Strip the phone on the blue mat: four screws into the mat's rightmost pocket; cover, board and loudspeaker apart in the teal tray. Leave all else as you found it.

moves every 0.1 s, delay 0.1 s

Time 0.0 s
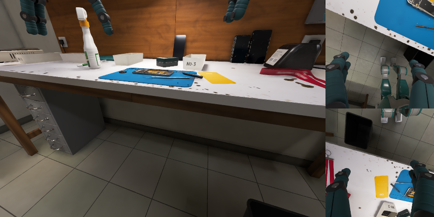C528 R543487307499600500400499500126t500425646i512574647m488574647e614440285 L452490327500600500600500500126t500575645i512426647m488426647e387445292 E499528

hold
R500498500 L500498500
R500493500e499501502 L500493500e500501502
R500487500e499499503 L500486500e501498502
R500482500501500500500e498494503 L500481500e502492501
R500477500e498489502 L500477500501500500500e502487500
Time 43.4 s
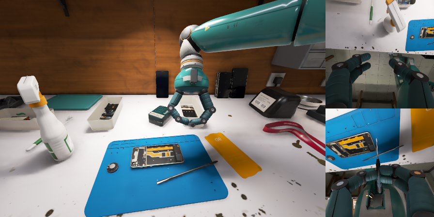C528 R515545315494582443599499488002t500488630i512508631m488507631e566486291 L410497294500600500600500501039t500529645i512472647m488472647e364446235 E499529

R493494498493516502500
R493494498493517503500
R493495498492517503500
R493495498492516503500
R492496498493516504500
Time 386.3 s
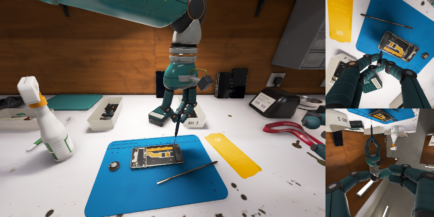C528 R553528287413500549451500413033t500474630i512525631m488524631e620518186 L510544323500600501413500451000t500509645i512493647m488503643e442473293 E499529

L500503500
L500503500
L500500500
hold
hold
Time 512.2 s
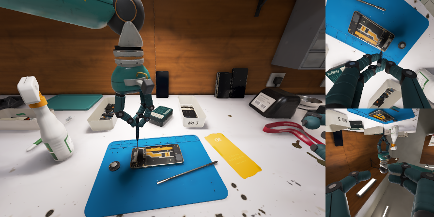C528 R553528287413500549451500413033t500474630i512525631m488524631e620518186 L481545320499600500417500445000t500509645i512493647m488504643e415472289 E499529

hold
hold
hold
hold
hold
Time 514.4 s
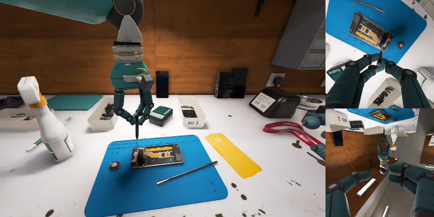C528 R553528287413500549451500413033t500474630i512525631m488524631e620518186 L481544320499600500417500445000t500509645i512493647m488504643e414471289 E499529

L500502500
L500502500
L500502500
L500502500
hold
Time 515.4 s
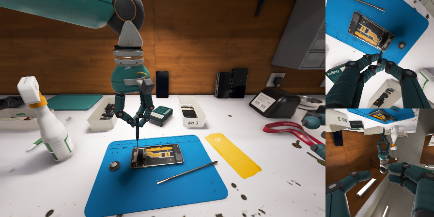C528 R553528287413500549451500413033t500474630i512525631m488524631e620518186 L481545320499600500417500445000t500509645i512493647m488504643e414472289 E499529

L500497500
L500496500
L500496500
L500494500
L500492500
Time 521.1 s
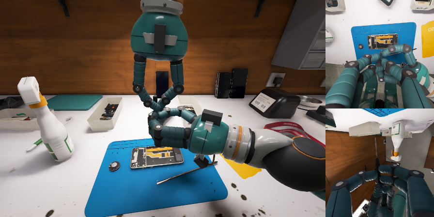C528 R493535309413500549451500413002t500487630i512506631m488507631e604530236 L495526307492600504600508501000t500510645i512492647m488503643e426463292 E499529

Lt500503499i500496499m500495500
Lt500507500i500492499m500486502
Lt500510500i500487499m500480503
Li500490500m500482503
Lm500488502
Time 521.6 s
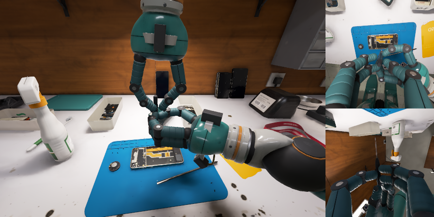C528 R493535310413500549451500413002t500487630i512506631m488507630e604530236 L495526307492600504600508501012t500517645i512485646m488492644e426463292 E499529

Lm500494501
hold
hold
hold
hold
L500488500
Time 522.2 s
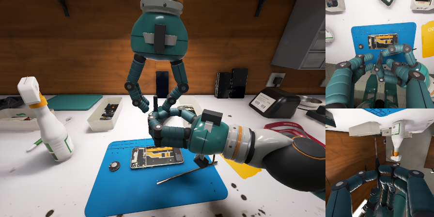C528 R493535309413500549451500413002t500487630i512506631m488507630e604530236 L495526307492600504600508501026t500522645i512479646m488480646e426463292 E499529

L500476500m500499500
L500470500
L496473498t500504500i500496500m500495500
L480480493500500499500t500507500i500494500m500493500
L462488488499500499500t500506500i500494500
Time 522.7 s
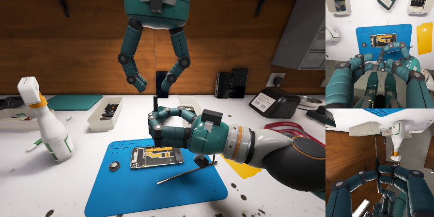C528 R493535310413500549451500413002t500487630i512506631m488507630e604530236 L494514307492600504600508501030t500524645i512477646m488477646e425456291 E499529

L452493485499500498500
L452493484499500498500
L453493484
L453493484499500499500
L453493484499500499500
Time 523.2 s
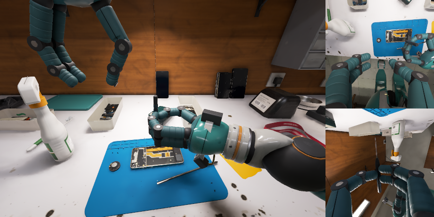C528 R493535309413500549451500413002t500487630i512506631m488507630e604530236 L469510299495600503600505501040t500529645i512472646m488472646e401454282 E499529

L452493484498500499500
L452492484498500499500
L453492484499500499500e461489456
L453493484499499498500e465488451
L453493485e469490449
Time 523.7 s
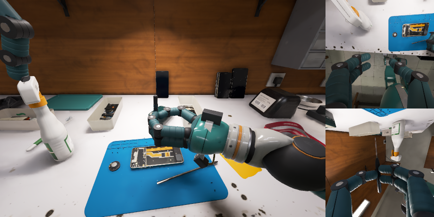C528 R493535309413500549451500413002t500487630i512506631m488507630e605530237 L443505290498600502600502501040t500529645i512472646m488472646e377450262 E499529

L453492485499500499500e474487446
L456494485
L473495490499500499500
Rt500505498i500493496 L491498497
hold
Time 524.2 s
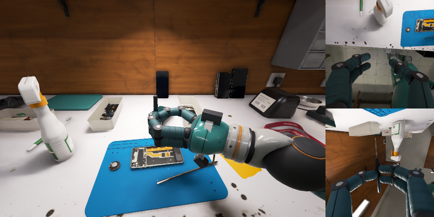C528 R493535309413500549451500413002t500487630i512506631m488507630e605530237 L423502284501600500600499501040t500529645i512472646m488472646e365444236 E499529

hold
hold
hold
R499499499500499499500
R497499498500498499500
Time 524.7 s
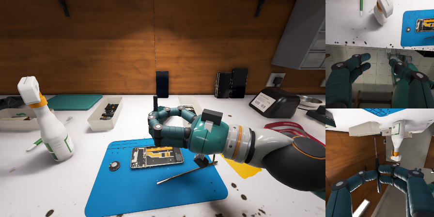C528 R493535309413500549451500413002t500487630i512506631m488507630e605530237 L423502284500600500600500501040t500529645i512472646m488472646e365444236 E499529

R496499497499497499500
R495499497499496498500
R494498497499495497500
R492499495498493497500
R491499494498491496500
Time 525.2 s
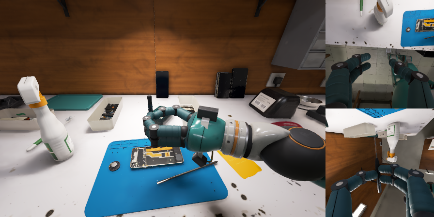C528 R490535308409504542458500409002t500487630i512506631m488507630e607525243 L423502284500600500600500501040t500529645i512472646m488472646e365444236 E499529

R490499492498489495500
R489499490498486493500e501479526
R489500489497483491500e497480526
R490501490497481489500e494483524
R492502490498481489500
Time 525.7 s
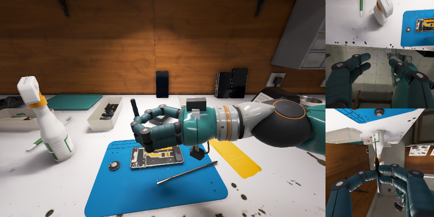C528 R484535302403517518482500402002t500487630i512506631m488507630e607515256 L423502284500600500600500501040t500529645i512472646m488472646e365444236 E499529

R493504490499480489500
R495504491500478489500
R496504492501477489500
R498505492502476488500
R500506493504474487500
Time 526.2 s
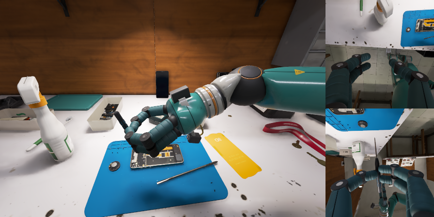C528 R481537296409537480522499402002t500487630i512506631m488507630e600508268 L423502284500600500600500501040t500529645i512472646m488472646e365444236 E499529

R502507494505471487500
R503508495506469487500
R505508497509467487500
R508508498512463488500
R512509499515457488500
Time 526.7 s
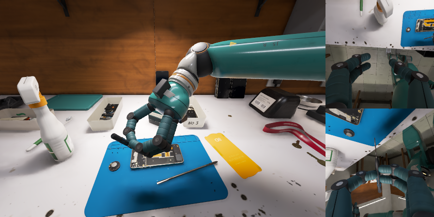C528 R484542292444560443571500430002t500487630i512506631m488507630e581498283 L423502284500600500600500501040t500529645i512472646m488472646e365444236 E499529

R515510501518452489500
R519509505521450492500
R523508509523451496500
R527506513523452500500
R529503515521456503500e511487503
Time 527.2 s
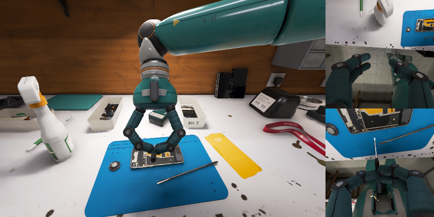C528 R496547295506587450599499511002t500487630i512506631m488507630e559485291 L423502284500600500600500501040t500529645i512472646m488472646e365444236 E499529

R529500517517462506500e524493500
R528497517514468508500e532495498
R528494518512472508500e537494496
R528492518510475508500e538495494
R527491518508479508500e537495492
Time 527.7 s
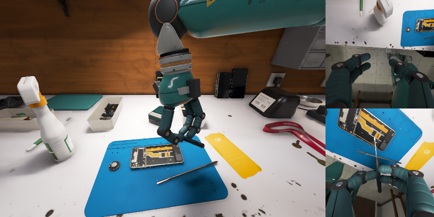C528 R512546305515598486573498568002t500487630i512506631m488507630e572480291 L423502284500600500600500501040t500529645i512472646m488472646e365444236 E499529

R524489517506483507500e534494491
R521489514505486506500e529495491
R518490512504489505500
R515491511503491504500
R512491509502493504500
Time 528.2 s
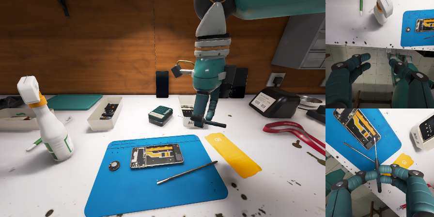C528 R523540314505600500551497586002t500487630i512506631m488507630e589477287 L423502284500600500600500501040t500529645i512472646m488472646e364444236 E499529

R510493506501495503500
R507495504500497502500
R504497503500498501500
hold
hold
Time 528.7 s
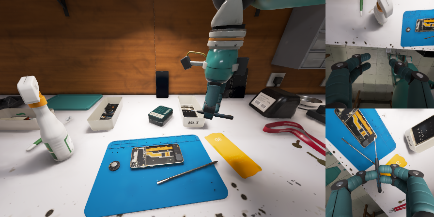C528 R527538317501600502545498589002t500487630i512506631m488507630e595475284 L423502284500600500600500501040t500529645i512472646m488472646e364444236 E499529

hold
R500517500
R501534500
R501541499
R500540500 L500500500
R500540499501500500500
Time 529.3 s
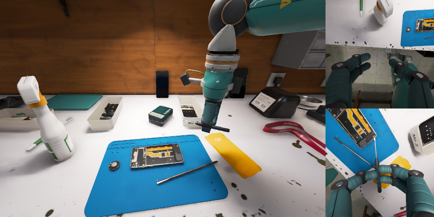C528 R527549317501600501545498589002t500487630i512506631m488507630e594481284 L423502284500600500600500501040t500529645i512472646m488472646e365444236 E499529

R500539500
R500534500
R500528500
R500516500
Rt500506497m500498499
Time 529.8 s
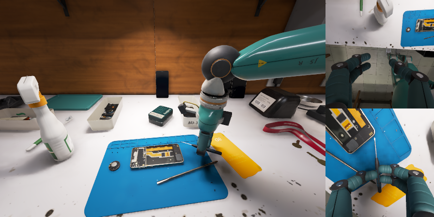C528 R527568317501600502545498589002t500487630i512506631m488507630e591491282 L423502284500600500600500501040t500529645i512472646m488472646e364444236 E499529

R500500500
hold
hold
R500501500
R500502500
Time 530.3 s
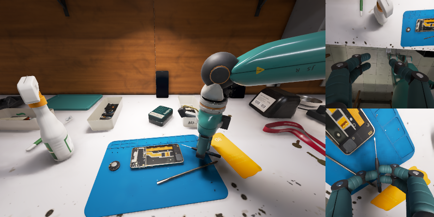C528 R527570317501600502545498589002t500487630i512506631m488507631e591492282 L423502284500600500600500501040t500529645i512472646m488472646e364444236 E499529

R500503500
R499503500
R499503500
R500503500
hold
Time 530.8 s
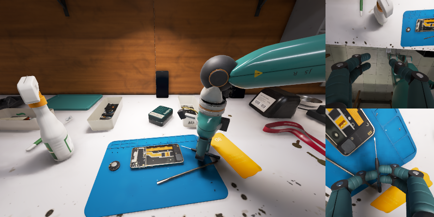C528 R527572317501600502545498589002t500487630i512506631m488507631e591493282 L423502284500600500600500501040t500529645i512472646m488472646e364444236 E499529

hold
hold
hold
hold
hold
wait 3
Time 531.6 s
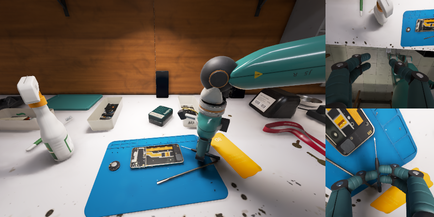C528 R527572317501600502545498589002t500487630i512506631m488507631e591493282 L423502284500600500600500501040t500529645i512472646m488472646e364444236 E499529

hold
R500499500
hold
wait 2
Rt500503498i500497498m500499499
Rt500500499i500499500m500499500
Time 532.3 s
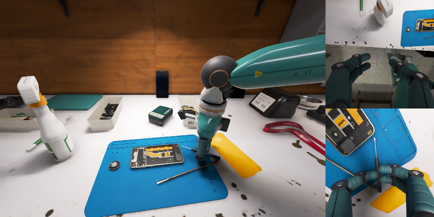C528 R527572317501600502545498589002t500487630i512506631m488507631e591493282 L423502284500600500600500501040t500529645i512472646m488472646e364444236 E499529

Rt500498500i500502500m500502500
Rt500497500i500503500m500503500
Rt500496500i500505500m500505500
Rt500493500i500511500m500509500
Ri500511500m500510500
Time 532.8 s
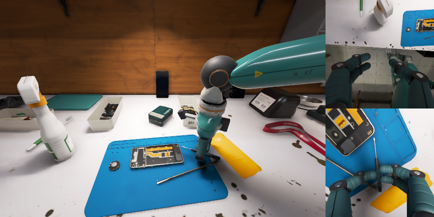C528 R527572317501600502545498589008t500484630i512508631m488510631e591493282 L423502284500600500600500501040t500529645i512472646m488472646e364444236 E499529

Rt500497499i500508499
Rm500504500
hold
hold
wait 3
R500495500
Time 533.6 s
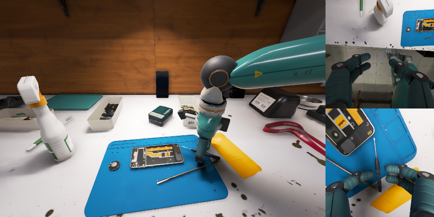C528 R527572317501600502545498589023t500479629i512519631m488519631e591493282 L423502284500600500600500501040t500529645i512472646m488472646e364444236 E499529

R500486500
R500473501
R500462500
R500467500
R500484500
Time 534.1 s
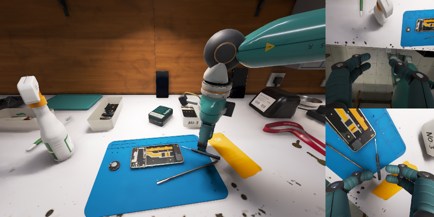C528 R527559317501600503545497589023t500479629i512519631m488519631e593487283 L423502284500600500600500501040t500529645i512472646m488472646e364444236 E499529

hold
R500500500
hold
Rt500497503i500504503m500504503
Rt500478511i500522511m500522511
Rt500448510i500554511m500553511
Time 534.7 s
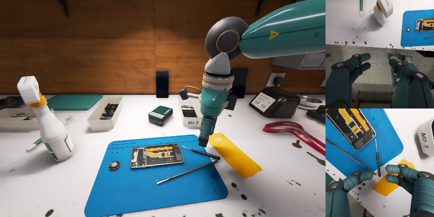C528 R527557317501600502545498589027t500477631i512521632m488521633e593485283 L423502284500600500600500501040t500529645i512472646m488472646e364444236 E499529

Rt500431497i500572498m500572498
Rt500440486i500562487m500562487
Rm500536484
Ri500514491
Rt500496496
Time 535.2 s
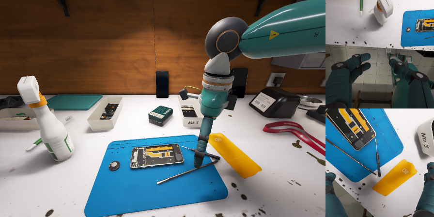C528 R527557317501600502545498589126t500400628i512600631m488600631e593485283 L423502284500600500600500501040t500529645i512472646m488472646e364444236 E499529

hold
R495499500500504500500t500508507i500491505m500491505
R486498499500512500500t500512510i500487508m500487508
R480498498500517501500t500512510m500487508
R479498498499518501500t500505504i500495502m500495503
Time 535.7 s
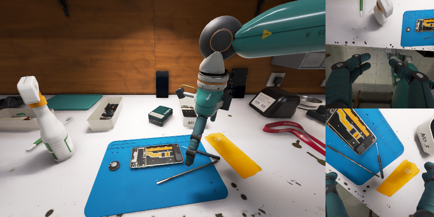C528 R523556316501600502555498584126t500407633i512593635m488593635e591486284 L423502284500600500600500501040t500529645i512472646m488472646e364444236 E499529

R479498499499518500500t500503503i500497502m500496503
R478498498500518500500t500500501i500496502m500499501
R479498498500519500500t500504502i500494504m500496502
R479497498500519501500t500501501i500498501m500499501
R478497498500518501500
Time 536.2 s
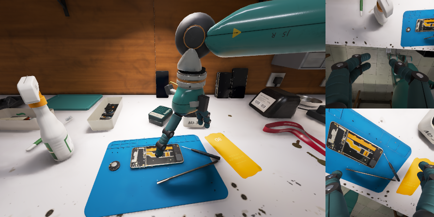C528 R512555315501600501580499559126t500412637i512586639m488587638e582488287 L423502284500600500600500501040t500529645i512472646m488472646e364444236 E499529

R479498498500518500500
R479498498500518500500
R479498499500518501500i500501500
R478498498500519501500
R479498498500519501500
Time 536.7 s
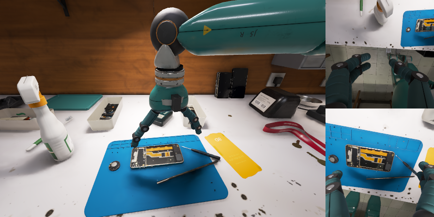C528 R500554314500600500596500529126t500411638i512587638m488587638e572490289 L423502284500600500600500501040t500529645i512472646m488472646e365444236 E499529

R484498499500514500500
R492499500500506500500
hold
hold
hold
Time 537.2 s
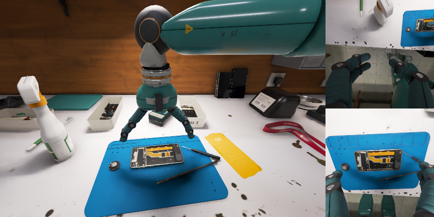C528 R495553314500600500599500512126t500411638i512587639m488587638e566491290 L423502284500600500600500501040t500529645i512472646m488472646e365444236 E499529

R499512499t500503502i500497502m500497502
R498524498
R498529498500501499500
R498527499
R499521499
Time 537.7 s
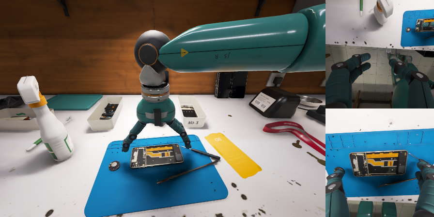C528 R494563313501600500599499512126t500414639i512585640m488585640e564495288 L423502284500600500600500501040t500529645i512472646m488472646e364444236 E499529

R500515499
R500507500
R500502500
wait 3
R500501500
R500502500
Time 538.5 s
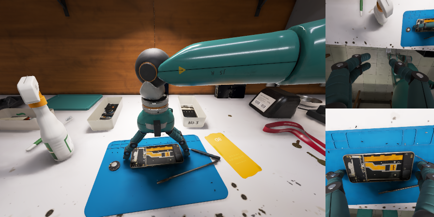C528 R494568313501600500599499512126t500414639i512584640m488585640e563498287 L423502284500600500600500501040t500529645i512472646m488472646e364444236 E499529

R500503500
R500503500
R500503500
R500502500
R500502500
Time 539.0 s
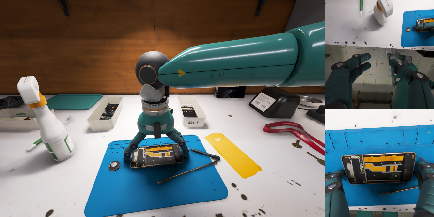C528 R494570313500600500599500512126t500414639i512584640m488585640e563499287 L423502284500600500600500501040t500529645i512472646m488472646e364444236 E499529

R500503500
R500503500
R500500500
hold
hold
Rt500501500
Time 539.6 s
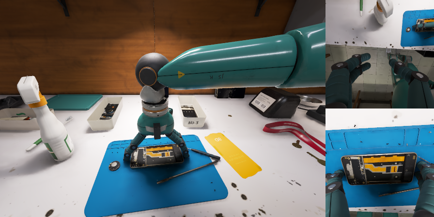C528 R494570313500600500599500512126t500414639i512585640m488585640e563499287 L423502284500600500600500501040t500529645i512472646m488472646e364444236 E499529

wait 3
Rt500504502i500495503m500495503
Rt500511506i500489506m500488506
Rt500502501i500497501m500497501
R500500500t500505503i500495502m500495502
Rt500506503i500495502m500496502
hold
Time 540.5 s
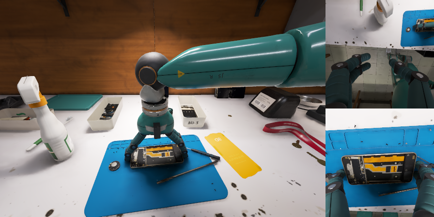C528 R494570313501600500599499512126t500417641i512581642m488581642e563499287 L423502284500600500600500501040t500529645i512472646m488472646e364444236 E499529

Rt500507503m500495502
Ri500494503m500494503
Rt500507503
hold
hold
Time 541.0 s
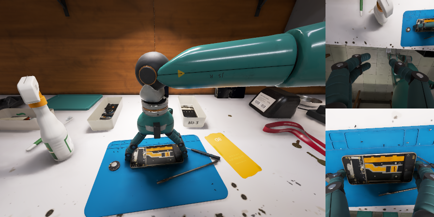C528 R494570313500600500599500512126t500418641i512580643m488580643e563499287 L423502284500600500600500501040t500529645i512472646m488472646e364444236 E499529

hold
R501500500t500509504i500492503m500492503
R501498500t500511505i500490504m500490504
R500497500t500512505
R499496500
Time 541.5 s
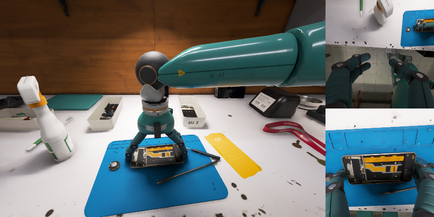C528 R494569313501600500599499512126t500419642i512579643m488579643e563499287 L423502284500600500600500501040t500529645i512472646m488472646e365444236 E499529

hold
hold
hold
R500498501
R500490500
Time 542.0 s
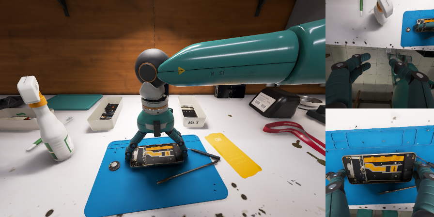C528 R494568313501600500599499512126t500419642i512579643m488579643e563498287 L423502284500600500600500501040t500529645i512472646m488472646e364444236 E499529

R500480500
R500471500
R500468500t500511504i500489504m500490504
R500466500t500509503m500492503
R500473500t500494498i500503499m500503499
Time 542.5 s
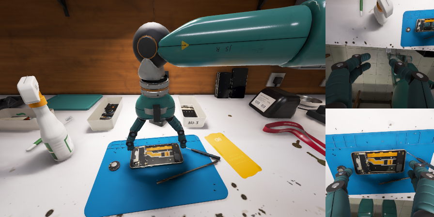C528 R494557313500600500599500512122t500431647i512570647m488570647e564492289 L423502284500600500600500501040t500529645i512472646m488472646e364444236 E499529

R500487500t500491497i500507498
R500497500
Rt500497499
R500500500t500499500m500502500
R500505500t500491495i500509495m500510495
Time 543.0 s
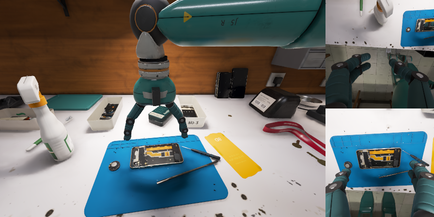C528 R494550313500600500599500512126t500426645i512573647m488572647e565489290 L423502284500600500600500501040t500529645i512472646m488472646e364444236 E499529

R500512500t500488494i500512494m500512494
R500516500i500511494m500510494
R499516501t500495497
R499516501
R499515500
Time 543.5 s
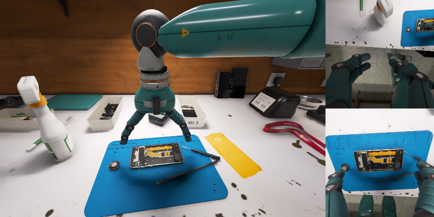C528 R494556313501600500599499512126t500415640i512584641m488584641e564491290 L423502284500600500600500501040t500529645i512472646m488472646e364444236 E499529

R500514500
R500514500
R500513500
R500513500
R500513500
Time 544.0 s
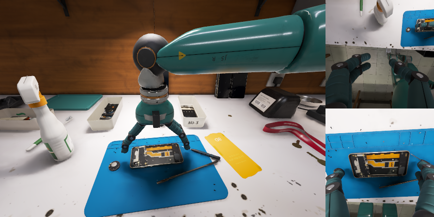C528 R493563313501600500599499512126t500414639i512585640m488585640e563495288 L423502284500600500600500501040t500529645i512472646m488472646e364444236 E499529

R500513500
R500509500
hold
hold
R500500500
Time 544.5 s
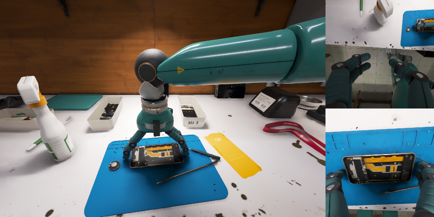C528 R493568313500600500599499512126t500414639i512585640m488585640e562498287 L423502284500600500600500501040t500529645i512472646m488472646e364444236 E499529

R500501500
R500502500
R500503500
R500503500
R500503500
R500502500
